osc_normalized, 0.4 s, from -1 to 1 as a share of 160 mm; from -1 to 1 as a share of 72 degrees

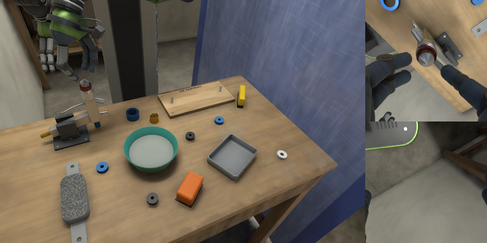R 155 -221 106, 18 0 -98, 98 0 18, 126, tips 0 -75 146, 12 74 147, -12 74 147. L 394 -44 220, 0 0 -100, 92 -38 0, 33, tips 0 26 145, 12 -25 146, -12 -25 146. Camera 923 180 563, -71 6 -70, 3 100 6

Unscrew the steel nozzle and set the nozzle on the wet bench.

[0.000, 0.000, 0.000, 0.000, 0.000, 0.000, -1.00, 0.000, 0.000, 0.000, 0.000, 0.000, 0.000, 0.000, 0.000, 0.000, -0.001, 0.002, -0.131, 0.002, 0.001, -0.087, 0.46, 0.000, 0.000, 0.000, 0.000, 0.000, 0.000, 0.000, 0.000, 0.000]
